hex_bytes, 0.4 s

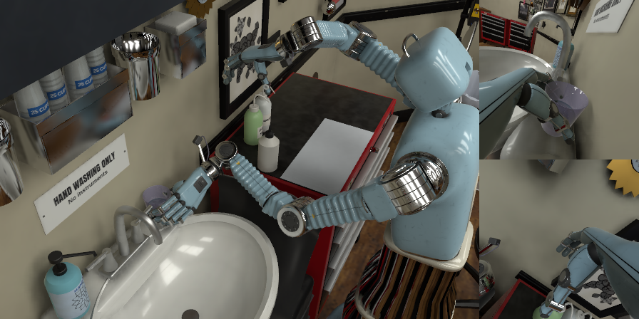R 30 677 1204, 0 100 0, -87 0 49, 108, tips 16 23 126, 25 155 127, 7 155 127, -11 156 122, -28 156 103. L -221 947 981, -80 56 20, 25 0 97, 74, tips 16 -41 128, 25 -132 128, 7 -132 127, -11 -128 122, -28 -131 107. Camera 988, 1 62 78, 100 -1 0

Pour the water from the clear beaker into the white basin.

80080080080080080000080080080080080080080080080080080080080080080080282579B8008008007B07FE7CF8097F682E80D80181E80180181F800800830800
